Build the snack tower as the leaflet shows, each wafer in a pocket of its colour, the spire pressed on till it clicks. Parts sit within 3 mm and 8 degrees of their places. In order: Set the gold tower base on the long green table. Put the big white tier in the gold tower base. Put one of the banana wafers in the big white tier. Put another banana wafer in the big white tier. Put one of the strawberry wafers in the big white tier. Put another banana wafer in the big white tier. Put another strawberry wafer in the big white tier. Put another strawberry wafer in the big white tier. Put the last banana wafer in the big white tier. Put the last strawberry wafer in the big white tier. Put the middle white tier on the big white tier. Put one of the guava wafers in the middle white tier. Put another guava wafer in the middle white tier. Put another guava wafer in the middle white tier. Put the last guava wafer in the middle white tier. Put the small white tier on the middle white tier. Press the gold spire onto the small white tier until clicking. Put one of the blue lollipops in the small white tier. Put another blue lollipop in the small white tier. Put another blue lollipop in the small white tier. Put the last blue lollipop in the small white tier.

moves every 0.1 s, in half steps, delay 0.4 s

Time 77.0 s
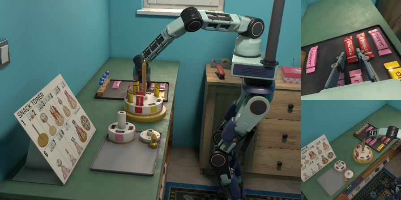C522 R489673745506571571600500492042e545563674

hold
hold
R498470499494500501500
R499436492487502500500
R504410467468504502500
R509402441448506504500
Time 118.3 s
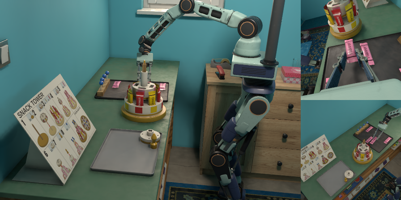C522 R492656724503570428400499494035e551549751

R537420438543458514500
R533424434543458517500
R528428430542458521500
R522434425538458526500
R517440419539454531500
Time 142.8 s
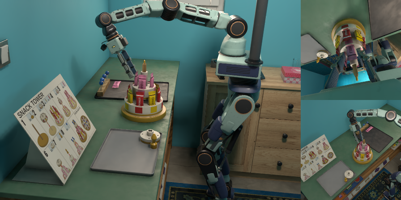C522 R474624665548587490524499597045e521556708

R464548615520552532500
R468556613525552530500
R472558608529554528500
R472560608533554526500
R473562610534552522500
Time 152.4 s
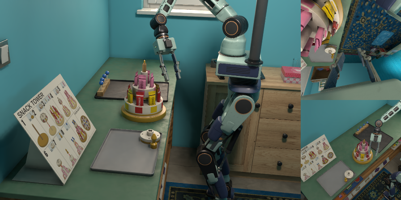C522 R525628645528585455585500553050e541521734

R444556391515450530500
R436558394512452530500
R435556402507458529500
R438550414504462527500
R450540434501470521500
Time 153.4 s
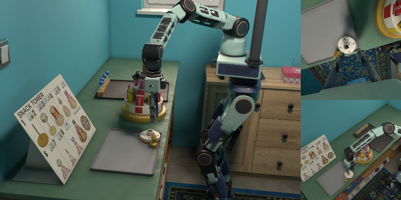C522 R501654591502600501513499599050e536555665

R499504502
R494524501
R493544499
R494550498
R496542499
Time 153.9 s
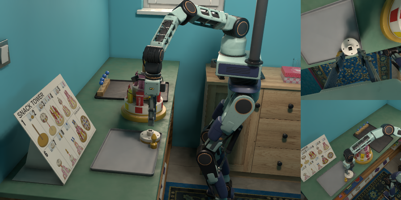C522 R500654591500600500512500599050e536554665

R498536499
R500528500
R500516500
hold
hold
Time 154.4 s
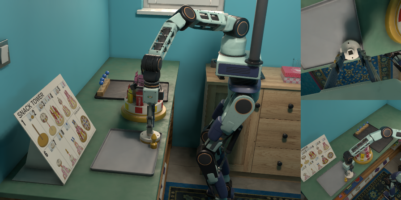C522 R499665591500600500512500599050e535562663

R500500500500500500468
hold
hold
hold
hold
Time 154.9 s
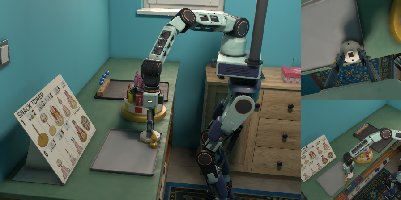C522 R499668591500600500512500599048e535563663

hold
hold
hold
R500468503e495484509
R499432507
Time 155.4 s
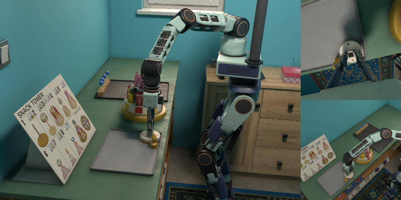C522 R499668591500600500512500599028e535563663

R497400523
R496386540500502497500
R494380555500504497500
R493382563
R493388569501502498500
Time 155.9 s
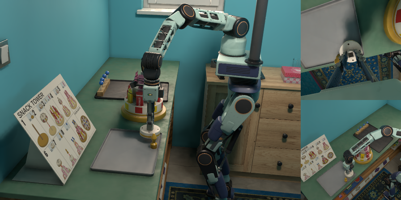C522 R499655593499600500512500599028e534554667

R492392573501504498500
R491394578
R490396582501502498500e521440573
R490402589501504498500
R489410596
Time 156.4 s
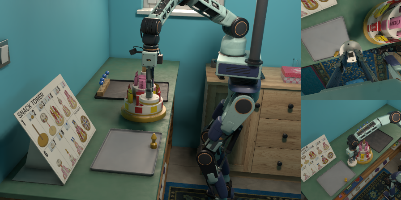C522 R497624610500600499515501599028e537530686

R490418602501504498500
R487428608500504497500
R485448617500504497500
R485472617501504498500
R489512586
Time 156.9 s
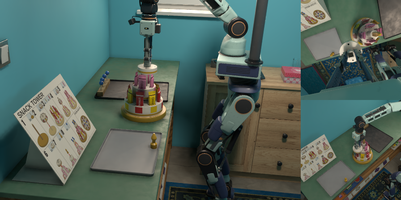C522 R494598635499600499519501598028e545513706

R494540546501502498500
R497534516
R499512504
hold
hold
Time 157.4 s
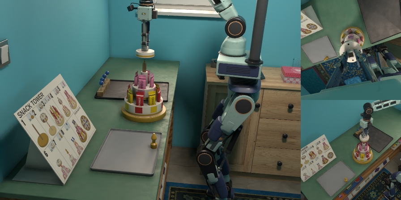C522 R491595660500600498522502598028e552507721

hold
R500504500
R500510500
R500512500
R500510500
R500510500
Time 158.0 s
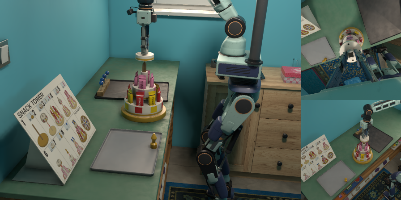C522 R491597661501600499522501598028e552507721

R500512500
R500512500
R500510500
R500510500
R500512500
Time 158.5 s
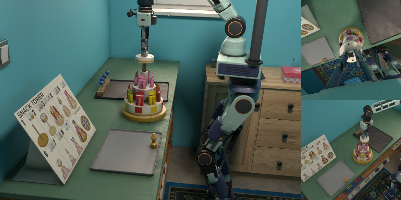C522 R491600661501600499522501598028e551508721

R500512500
R500510500
R500508500
hold
hold
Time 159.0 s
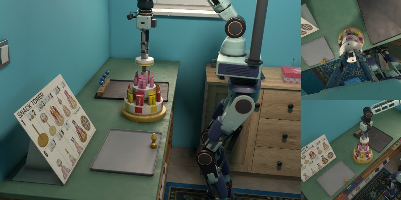C522 R491604661501600499522501598028e550509721

hold
R500524500
R500548500
R500544500
R500522500
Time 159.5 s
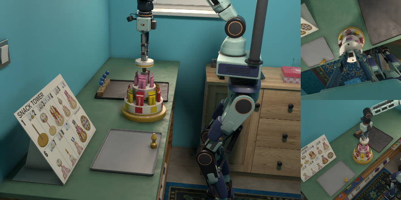C522 R491605661501600498522501598028e550509721

R502508501
hold
hold
hold
R500500500500500500522
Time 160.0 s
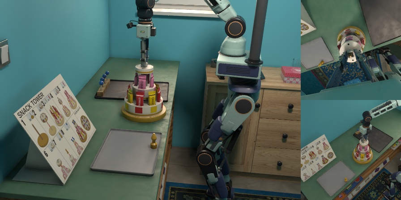C522 R491613661500600499522501598028e547512721

hold
hold
hold
hold
hold
R503496500
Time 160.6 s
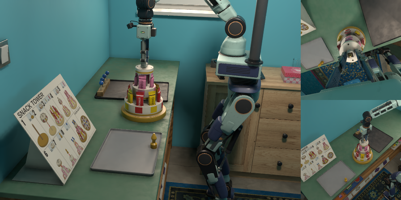C522 R491613661500600499522501598047e547512721

R521482496
R542468490500502500496
R552458480500514500500
R550458466500530497500
R532474438498556496500
R505494414498576493500
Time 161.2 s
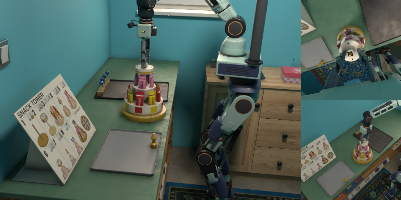C522 R494611660500600498522501598050e551508721

R488514403498586493500
R483526407497588495500
R483532409495588496500
R484538412496588499500
R488546413494588501500
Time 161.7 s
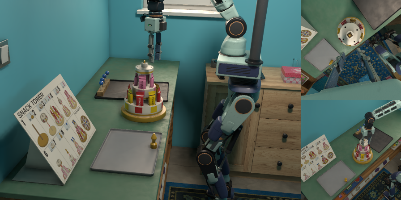C522 R502604644502600497565501576046e552507708

R493550417494586501500
R496554419494588501500
R497558421493586502500e499532435
R504566418495588503500
R506570420495588503500
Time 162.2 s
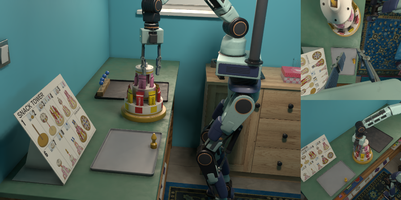C522 R498614620500600493600500502046e547516689

R510576418493588505500
R515582417495588506500
R523588418498586506500
R525594418498586506500
R522582431498576506500
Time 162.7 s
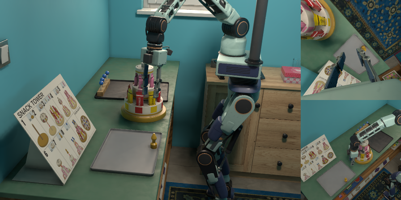C522 R498632597492599492568500427046e550528666

R519564448498562506500
R510536472497536503500
hold
hold
R499500502
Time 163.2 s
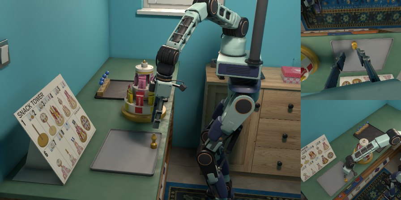C522 R504654576484599501498501400046e559552643

hold
hold
R489522501500500500496
R482544501
R486550501
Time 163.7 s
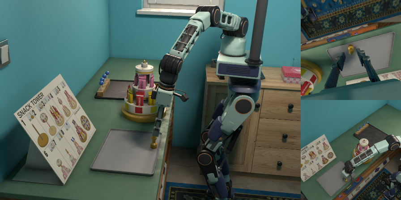C522 R505658574483599502488500401046e559554642

R494542501
R497536500
R498532499
R498518499
hold
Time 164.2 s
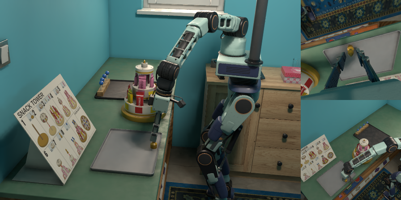C522 R502666574483599502488500401042e557562640

hold
R500500500500500500474
hold
hold
hold
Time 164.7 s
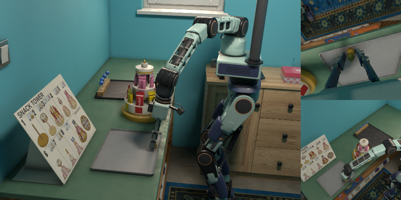C522 R502671574483599502488500401042e557566640

hold
hold
hold
hold
R501462506
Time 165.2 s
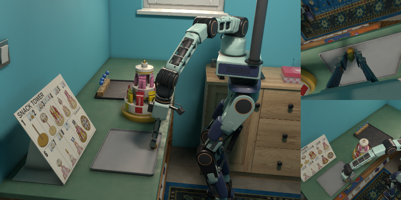C522 R502671574483599502488500401027e557566640

R499424514
R494396539
R491392565
R490392582
R490398592
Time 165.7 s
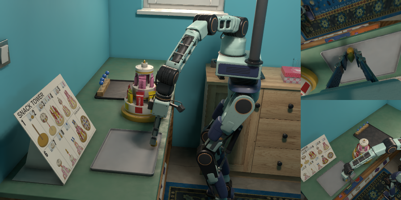C522 R502663576483598502488499401027e557557642

R488402598
R485406601
R485408604501500498500
R486412607
R485414608
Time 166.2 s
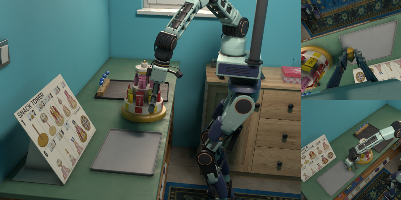C522 R499635598482598501488499401027e559525659

R485418608
R485424611
R484426615
R484434621
R484450618
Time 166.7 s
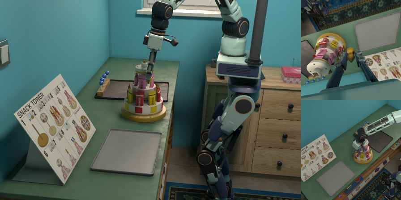C522 R495611627483599501488498401027e566505681

R486488591
R490522556
R496526525
R498510509
hold
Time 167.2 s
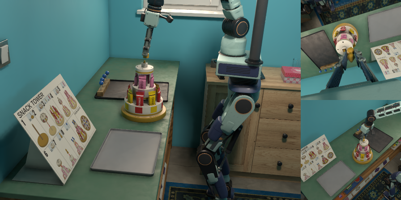C522 R492597658483599500488498401027e574496697

hold
hold
R498504499
R498508499
R498510499
R500510500
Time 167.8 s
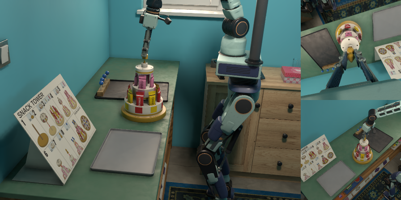C522 R491600661484599501488499401027e574496698

R500512500
R500512500
R500510500
R500510500
R500510500
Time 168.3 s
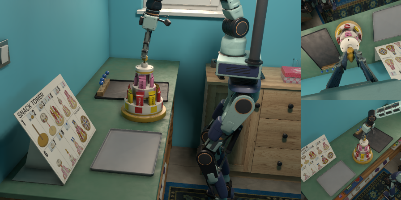C522 R491602661483599501488499401027e573496697

R500508500
R500508500
R500510500
R500512500
R500516500
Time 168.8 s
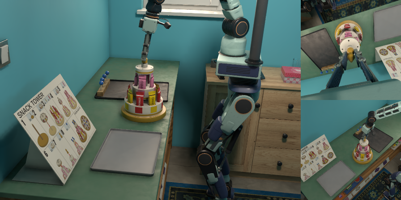C522 R491605661483599501488499401027e572497697

R500520500
R500522500
hold
hold
R501514498
R501508498
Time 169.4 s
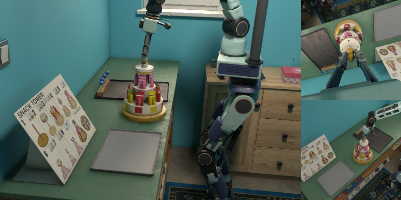C522 R491605661483599501488499401027e571497696

R501502498
R501496498
R501494498
hold
hold
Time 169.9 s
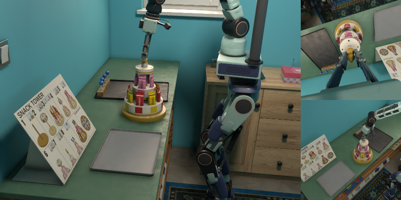C522 R491605661483599502488499401027e572497697

R501496498500500500517
R504494498
R521476496
R540458499500500500507
R548446511
R545444531500502500500
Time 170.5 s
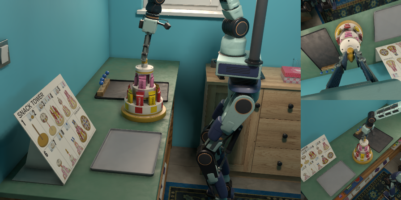C522 R491605660483599501488499401033e572497697

R522452572500506500500
R495466611501508498500
R473484629501508498500
R457500630501506498500
R450516622501506498500
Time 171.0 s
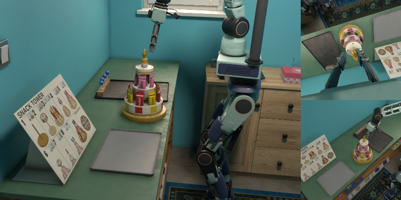C522 R501591668482598502486499401040e586491704

R443526621503508500500
R438536615502510501500
R436546608502508501500
R430556603502508501500
R428562596502508501500
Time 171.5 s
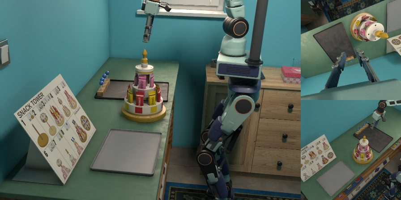C522 R490592702484599503479499402040e582491710

R426568589502508501500
R427572585500506503500
R422578581500506503500
R421580575500506503500
R421584570503506503500
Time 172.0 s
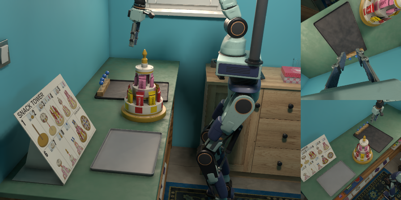C522 R471608730484599504472500404040e561501716

R420586567503506503500
R421588562500506503500
R423590561500506503500
R429580553502506504500
R442566540
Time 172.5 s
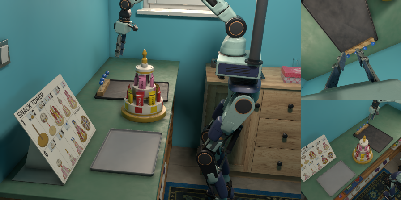C522 R450630751485599506467500406040e537523726

R465538521
R486512504500502503500
hold
hold
hold
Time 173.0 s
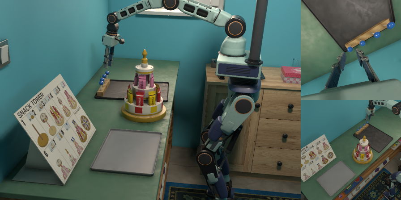C522 R434649764485599506463500407040e524552734

hold
hold
R498502499
hold
hold
hold
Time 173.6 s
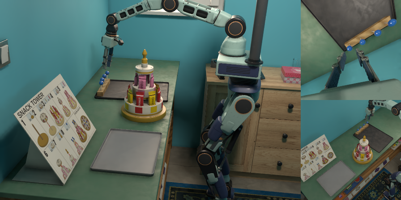C522 R434649764484598507462500407040e524551734

R503526503
R503552505
R503556505
R500540503
R500520500
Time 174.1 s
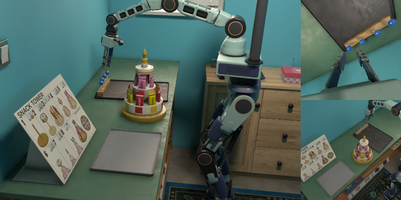C522 R434651764484598507462500407040e524553734

R500508500
hold
R500498500500500500478
hold
hold
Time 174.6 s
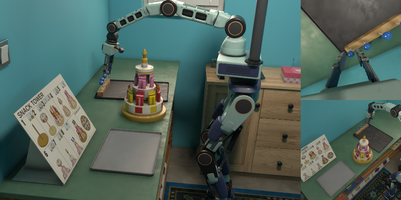C522 R434660764484598507462500407040e523558735

hold
hold
hold
hold
hold
hold
